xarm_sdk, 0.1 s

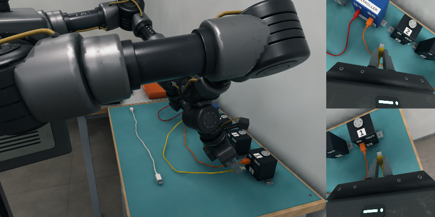R 552 -238 66, 53 -19 -83, -33 -94 0, 14. L 612 80 83, 55 7 -83, 12 -99 0, 14. Base. Camera 97 -634 522, 43 79 -43, 88 -48 0
right.set_servo_cartesian([551.8, -238.4, 66.0, 179.7, -33.9, -19.1])
right.set_gripper_position(106)
left.set_servo_cartesian([611.7, 79.8, 83.0, -179.7, -33.8, 6.7])
left.set_gripper_position(106)
base.move(0.0, 0.0, 0.0)

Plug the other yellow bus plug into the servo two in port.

right.set_servo_cartesian([569.3, -238.2, 57.8, 180.3, -34.0, -16.5])
right.set_gripper_position(0)
left.set_servo_cartesian([620.6, 65.8, 69.7, -180.0, -34.2, -3.2])
left.set_gripper_position(0)
base.move(0.1, 0.0, 0.0)
